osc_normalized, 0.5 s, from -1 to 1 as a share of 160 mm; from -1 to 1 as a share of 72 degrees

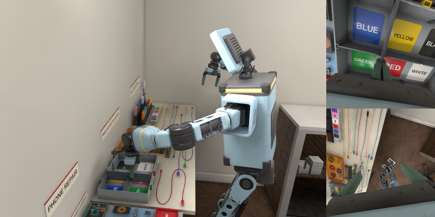R 346 -432 341, 9 15 -98, -63 -76 -17, 110. L 433 501 70, -1 0 -100, 35 -94 0, 3. Base. Camera -210 1465 872, 42 -84 -35, -89 -45 3

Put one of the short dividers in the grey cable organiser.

[0.000, 0.000, 0.000, 0.000, 0.000, 0.000, -1.00, -0.001, -0.001, -0.072, 0.000, 0.000, 0.000, 1.00, 0.000, 0.000, 0.000]
